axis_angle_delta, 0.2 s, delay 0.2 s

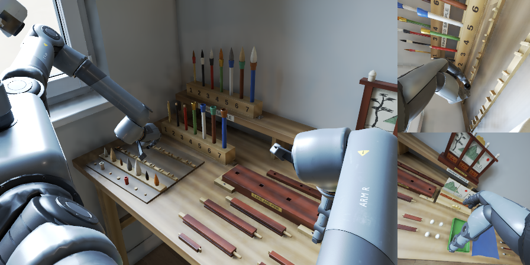R 538 -280 262, 0 0 -100, 100 0 0, 96, tips 17 -13 122, 29 106 123, 6 107 125, -18 107 121. L 448 506 58, -5 62 -78, -98 -20 -10, 3, tips 16 -33 123, 25 -61 125, 6 -44 65, -13 -41 58. Base. Camera 113 -542 711, 41 77 -49, 87 -49 -5

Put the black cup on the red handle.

right position: 0.0 0.0 0.0; thumb: 0.0 0.0 0.0
left position: 0.3 -0.3 0.8; rotation: -0.94 -0.32 0.13 17.9; gripper: 0.0; thumb: 0.2 -0.4 -0.1; index: 0.0 0.3 -0.1; middle: 0.0 0.0 0.3; ring: 0.0 -0.1 0.1
